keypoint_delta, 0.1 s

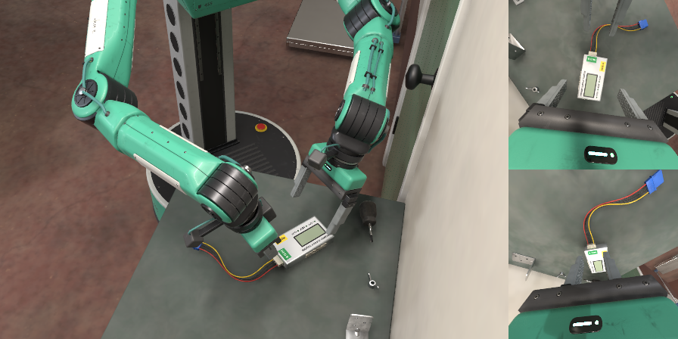R 18 818 560, 28 94 19, -56 0 83, 38. L 117 811 635, -33 92 -23, -56 1 83, 100. Camera 1708, 0 74 67, 100 0 0

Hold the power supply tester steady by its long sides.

R500517500 L500517500
